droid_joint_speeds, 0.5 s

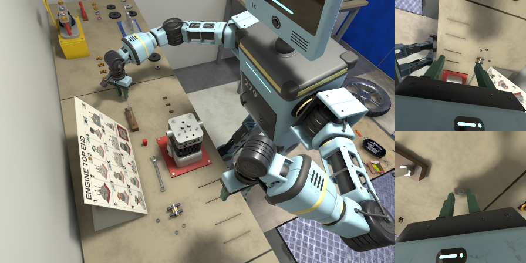R joints 95 44 -87 59 -94 79 -30, 592 -407 31, 0 2 -100, 71 -71 -1, 28. L joints 116 67 -76 117 -77 107 -37, 397 330 277, 0 0 -100, 100 1 0, 70. Torso joints 468. Base. Camera 653 502 920, -30 -51 -81, -91 40 8

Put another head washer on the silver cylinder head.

[-0.02, 0.01, 0.00, 0.00, -0.01, -0.03, 0.00, 0.75, 0.00, 0.00, 0.00, 0.00, 0.00, 0.00, 0.00, 0.36, 0.000, 0.000, 0.000, 0.000]
